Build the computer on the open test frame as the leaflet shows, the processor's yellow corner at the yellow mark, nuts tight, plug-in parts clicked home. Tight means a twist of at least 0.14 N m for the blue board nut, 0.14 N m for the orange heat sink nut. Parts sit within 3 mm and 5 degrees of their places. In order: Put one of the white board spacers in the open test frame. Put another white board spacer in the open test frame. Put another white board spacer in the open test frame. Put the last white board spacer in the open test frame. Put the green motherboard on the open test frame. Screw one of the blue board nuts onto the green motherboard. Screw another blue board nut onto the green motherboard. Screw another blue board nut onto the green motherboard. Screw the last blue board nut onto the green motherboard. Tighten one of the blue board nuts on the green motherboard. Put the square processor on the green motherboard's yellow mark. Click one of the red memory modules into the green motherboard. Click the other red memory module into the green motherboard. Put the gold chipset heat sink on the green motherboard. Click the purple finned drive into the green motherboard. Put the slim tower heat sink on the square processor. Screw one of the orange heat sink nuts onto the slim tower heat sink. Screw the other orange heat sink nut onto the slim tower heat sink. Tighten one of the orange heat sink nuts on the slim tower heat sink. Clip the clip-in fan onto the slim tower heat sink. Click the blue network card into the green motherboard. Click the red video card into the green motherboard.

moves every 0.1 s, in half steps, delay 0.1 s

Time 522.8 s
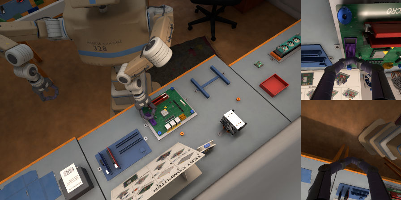C562 R351718377500600500566500575000t500495640i500504644e310634409 L476752358529587459582500557000t500509642i500500641e492652387

Rt500522483i500463467 L493500510
Rt500516489i500468475 L493498510t500461472
Rt500510493i500475482 L493498510i500545453
Rt500505497i500482490 L495500510
Rt500501500i500490496 L495500510
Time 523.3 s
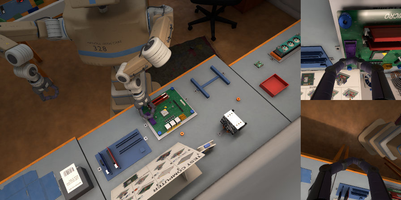C562 R351718377500600500566500575000t500497638i500505644e310634409 L475752359529587459582500557000t500510643i500501642e490653387

Rt500496503i500500501 L495500510i500545452
Rt500494503i500504503 Lt500461470
Ri500503502
Rt500504498i500491496
Rt500524486i500466474
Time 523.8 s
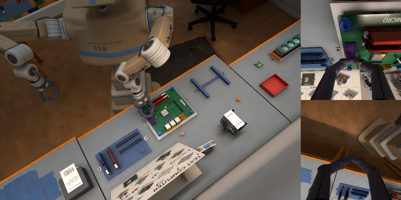C562 R351718377500600500566500575001t500490642i500508646e310634409 L475752360529587459582500557000t500510643i500501642e490653387

Rt500536473i500453451
Ri500456452
Rt500526480i500460462
Rt500519486i500465470
Rt500513491i500472479 L500506502
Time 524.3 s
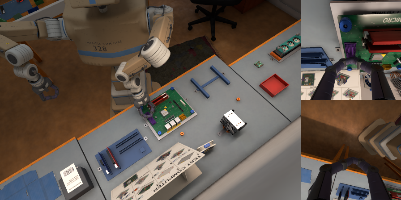C562 R351718377500600500566500575000t500498638i500505644e310634409 L475752360529587459582500557000t500510643i500501642e490653387

Rt500508495i500478486 L500512502
Rt500503498i500486492 L500518502
Rt500498501i500495498 L500518502
Rt500494504i500504503 L500512502i500544453
Rt500495503 L500502502
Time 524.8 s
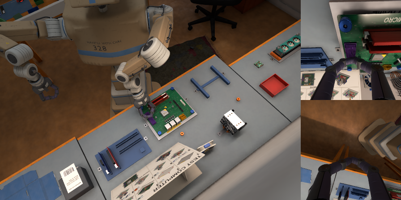C562 R351718377500600500566500575000t500494639i500505644e310634408 L475753360529586459582500557000t500510643i500501641e490654387

L500492502
Rt500517491i500475483 L500486502
Rt500533478i500456459 L500484502
Rt500536470i500454447 L500490504t500461471
Rt500529477i500459458 Li500545452
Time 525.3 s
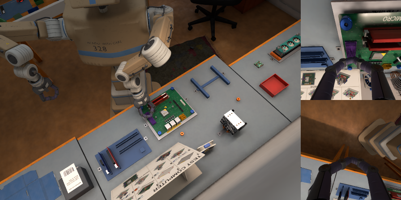C562 R351718377500600500566500575000t500495640i500504644e310634409 L474751360528587459582500557000t500510643i500501642e490652387

Rt500522483i500463467
Rt500515489i500469475
Rt500510493i500475483
Rt500505497i500483490 Lt500463472i500544454
Rt500501500i500491497 Lt500467477i500539463
Rt500495503i500500502 Lt500472482i500534471
Rt500494503i500504503 Lt500478487i500527479
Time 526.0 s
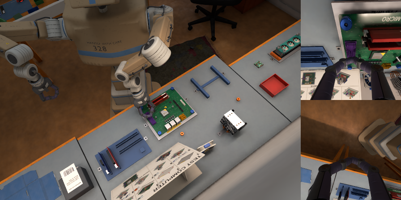C562 R351718377500600500566500575000t500495639i500505644e310634409 L474751360528587459582500557000t500510643i500501642e491652387

Ri500503502 Lt500484491i500520486
Rt500504499i500492496 Lt500490495i500512492
Rt500523487i500467476 Lt500497498i500504498
Rt500536474i500453452 Lt500504501i500494502
Rt500531477i500458458 Lt500504501i500494503
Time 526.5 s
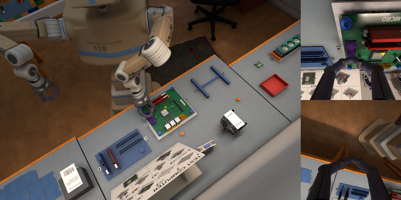C562 R351718377500600500566500575000t500494641i500504644e310634409 L474751360528587459582500557000t500510643i500499643e491652387

Rt500524483i500463467 Li500495502
Rt500517488i500469476 Lt500488494i500516490
Rt500511493i500476484 Lt500471482i500538468
Rt500506496i500484490 Lt500463470i500546449
Rt500500499i500492497 Lt500468476i500541459
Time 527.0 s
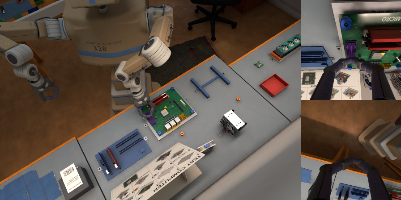C562 R351718377500600500566500575000t500497639i500505644e310634409 L474751360528587459582500557000t500509642i500499642e491652387

Rt500495503i500502502 Lt500474481i500535468
Rt500494503i500504503 Lt500480486i500530476
Rt500496502i500503502 Lt500486491i500523484
Rt500511494i500482489 Lt500492495i500515490
Rt500529481i500460466 Lt500498498i500506496
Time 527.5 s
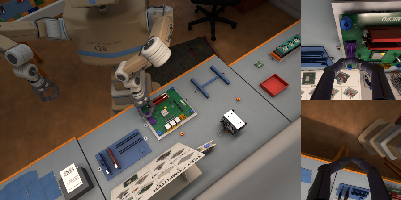C562 R351718377500600500566500575002t500490642i500508647e310634409 L474751360528587459582500557000t500509641i500499641e491652387

Rt500537470i500453446 Lt500503501i500497502
Rt500531475i500458455 Lt500506503i500492505
Rt500524482i500462465
Rt500517488i500467473 Lt500490496i500514492
Rt500511493i500473481 Lt500471482i500538468
